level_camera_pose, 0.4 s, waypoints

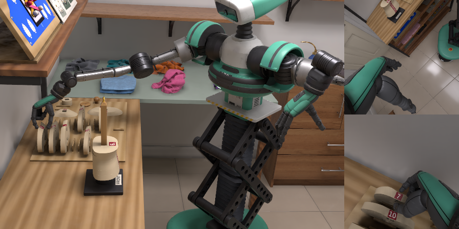R -490 802 1597, 2 96 -27, -100 0 -8, 18, tips 15 24 125, 15 70 126, 6 43 74, -10 41 66, -22 39 60. L 419 548 1146, 35 93 -5, 92 -36 -13, 96, tips 15 12 123, 21 -106 124, 4 -106 125, -13 -107 122, -28 -104 102. Base. Camera 910, 2 41 91, 100 -6 0
R378701649502596473400500492018t500500500i500500500m500500500r500500500l500500500 L605637537535593495592464487096t500500500i500500500m500500500r500500500l500500500 B500500500

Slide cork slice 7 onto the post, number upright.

R378703649501596473400499492014t500503500i500495500l501500499 B500499500
